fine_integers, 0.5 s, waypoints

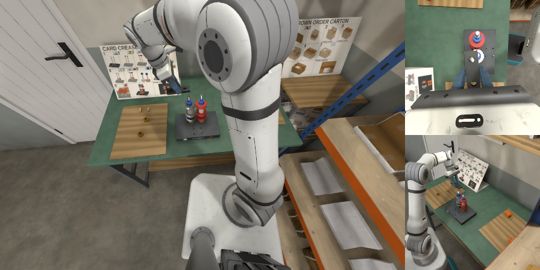R 459 306 259, 9 -33 -94, -96 -28 1, 32. Base. Camera -8 156 646, 53 5 -85, 9 -100 0
45867,30573,25872,23204,-17404,4034,3158,0,0,0

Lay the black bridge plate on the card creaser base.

46010,24044,24831,22352,-18261,3906,43,-14,5,5
